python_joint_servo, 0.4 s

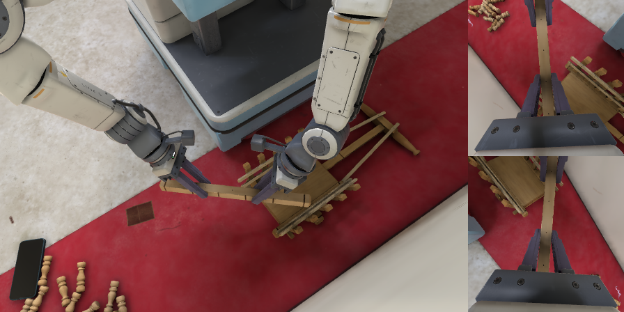R joints 72 81 117 106 32 -56, 475 -383 212, 45 27 -85, 75 -63 20, 21. L joints -48 86 71 76 27 25, 557 -285 213, -17 -48 -86, -75 63 -20, 21. Torso joints 287. Camera 758 -392 875, -42 15 -89, 52 85 -10
right.servo_j([1.254, 1.409, 2.038, 1.855, 0.560, -0.978])
right.gripper.move(0.021)
left.servo_j([-0.836, 1.502, 1.240, 1.322, 0.478, 0.430])
left.gripper.move(0.021)
torso.move(0.287)

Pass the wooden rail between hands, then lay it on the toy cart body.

right.servo_j([1.256, 1.409, 2.039, 1.854, 0.561, -0.979])
right.gripper.move(0.040)
left.gripper.move(0.000)
